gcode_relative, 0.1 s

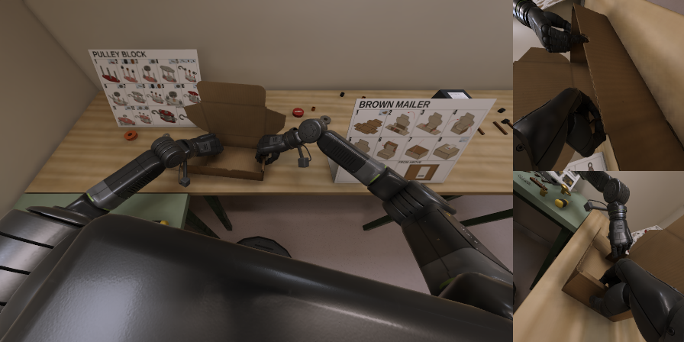R 410 77 52, 0 19 -98, -12 97 19, 2, tips 16 33 124, 17 54 123, 6 46 60, -10 43 56, -22 41 51. L 433 291 41, 61 30 -74, -42 91 2, 0, tips 17 -37 107, 19 -50 108, 6 -45 63, -10 -43 56, -21 -42 51. Base. Head 14 59. Camera 51 16 595, 49 12 -86, 24 -97 0

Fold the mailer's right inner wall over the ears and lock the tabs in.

T1 G91 G1 X0.4 Y0.7 Z8.4 A0.8 B0.2 C0.0 S0.6
T1 M100 (thumb) 0.0 -4.0 1.0
T1 M100 (index) 0.0 2.0 0.8
T1 M100 (middle) 0.0 0.3 -1.4
T2 G91 G1 X0.7 Y0.5 Z-0.6
M100 (base) 0.0 0.1 0.0
